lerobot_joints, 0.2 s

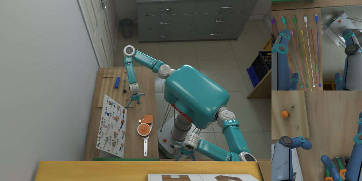R joints 84 93 -93 139 89 -69 -27, 304 -339 94, -1 0 -100, 2 100 0, 30, tips 0 -22 111, 95 0 109, 0 22 111, -96 0 108. L joints 100 70 -65 112 -65 101 -23, 390 234 305, 0 0 -100, 0 -100 0, 126, tips 0 73 123, 73 0 123, 0 -73 123, -73 0 123. Torso joints 405. Camera 773 310 1476, -33 -44 -83, -75 66 -5
{"right_j1.pos": 84.3, "right_j2.pos": 93.3, "right_j3.pos": -93.2, "right_j4.pos": 139.0, "right_j5.pos": 89.1, "right_j6.pos": -69.3, "right_j7.pos": -26.8, "right_grip.pos": 24, "right_thumb_x.pos": 0.0, "right_thumb_y.pos": -21.9, "right_thumb_z.pos": 111.4, "right_index_x.pos": 95.0, "right_index_y.pos": 0.0, "right_index_z.pos": 109.3, "right_middle_x.pos": 0.0, "right_middle_y.pos": 21.7, "right_middle_z.pos": 111.0, "right_ring_x.pos": -96.2, "right_ring_y.pos": 0.0, "right_ring_z.pos": 108.5, "left_j1.pos": 100.0, "left_j2.pos": 70.0, "left_j3.pos": -65.0, "left_j4.pos": 111.9, "left_j5.pos": -65.1, "left_j6.pos": 100.8, "left_j7.pos": -22.6, "left_grip.pos": 100, "left_thumb_x.pos": 0.0, "left_thumb_y.pos": 72.7, "left_thumb_z.pos": 123.1, "left_index_x.pos": 72.8, "left_index_y.pos": 0.0, "left_index_z.pos": 123.1, "left_middle_x.pos": 0.0, "left_middle_y.pos": -72.8, "left_middle_z.pos": 123.1, "left_ring_x.pos": -72.8, "left_ring_y.pos": 0.0, "left_ring_z.pos": 123.1, "t1.pos": 405.4}

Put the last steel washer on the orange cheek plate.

{"right_j1.pos": 80.3, "right_j2.pos": 103.8, "right_j3.pos": -94.7, "right_j4.pos": 140.8, "right_j5.pos": 87.7, "right_j6.pos": -66.5, "right_j7.pos": -30.6, "right_grip.pos": 24, "right_thumb_x.pos": 0.0, "right_thumb_y.pos": -22.3, "right_thumb_z.pos": 111.2, "right_index_x.pos": 95.5, "right_index_y.pos": 0.0, "right_index_z.pos": 108.8, "right_middle_x.pos": 0.0, "right_middle_y.pos": 21.8, "right_middle_z.pos": 110.9, "right_ring_x.pos": -96.2, "right_ring_y.pos": 0.0, "right_ring_z.pos": 108.5, "left_j1.pos": 100.0, "left_j2.pos": 70.0, "left_j3.pos": -65.0, "left_j4.pos": 111.9, "left_j5.pos": -65.1, "left_j6.pos": 100.7, "left_j7.pos": -22.5, "left_grip.pos": 100, "left_thumb_x.pos": 0.0, "left_thumb_y.pos": 72.7, "left_thumb_z.pos": 123.1, "left_index_x.pos": 72.8, "left_index_y.pos": 0.0, "left_index_z.pos": 123.1, "left_middle_x.pos": 0.0, "left_middle_y.pos": -72.8, "left_middle_z.pos": 123.1, "left_ring_x.pos": -72.8, "left_ring_y.pos": 0.0, "left_ring_z.pos": 123.1, "t1.pos": 405.4}
